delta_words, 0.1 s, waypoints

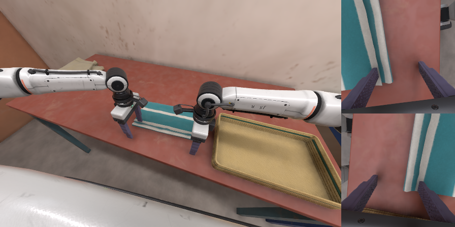R 105 465 227, 0 100 -4, 28 4 96, 90. L -172 466 303, -1 100 -3, -28 -4 -96, 90. Base. Head 12 50. Camera 1288, 0 77 64, 100 0 0

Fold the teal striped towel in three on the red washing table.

R right 1 up 21 away 3 tipaway 0 L up 21 away 4 tipaway 0 B500500500 E500499
